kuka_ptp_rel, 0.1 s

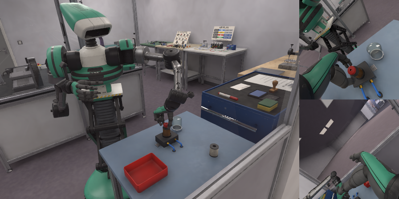R joints 7 10 -20 137 33 -47 73, 420 36 353, 16 99 -4, 98 -15 8, 96, tips 15 -12 123, 21 106 124, 4 106 125, -13 107 122, -28 104 102. L joints 91 53 -106 73 120 -101 -139, 430 328 104, 1 -2 -100, 92 40 0, 37, tips 15 -21 124, 24 -73 126, 6 -73 125, -10 -40 66, -21 -39 59. Torso joints 330. Base. Camera 1204 127 611, -90 15 -41, 20 98 -7

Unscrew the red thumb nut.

R: PTP_REL {A1 0.01, A2 0.09, A3 0.12, A4 -0.06, A5 0.20, A6 0.06, A7 -0.03}
L: PTP_REL {A1 -0.02, A2 -0.12, A3 0.03, A4 -0.09, A5 0.00, A6 -0.03, A7 0.05}
L: GRIP(37.5)
